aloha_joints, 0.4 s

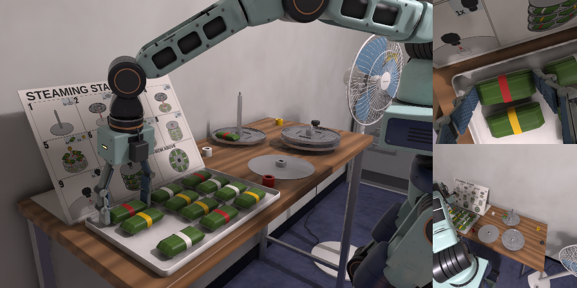R joints -49 73 -4 46 -3 56 57, 526 493 28, 14 -2 -99, -13 -99 0, 89. Torso joints 402. Base. Camera 11 917 379, 53 -79 -31, -83 -56 1
[-0.856, 1.279, -0.069, 0.808, -0.060, 0.976, 0.999, 0.64, 0.402, 0.000, 0.000, 0.000]

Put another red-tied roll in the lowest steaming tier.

[-0.851, 1.100, -0.071, 1.004, -0.062, 0.957, 0.984, 0.61, 0.403, 0.000, 0.000, 0.000]
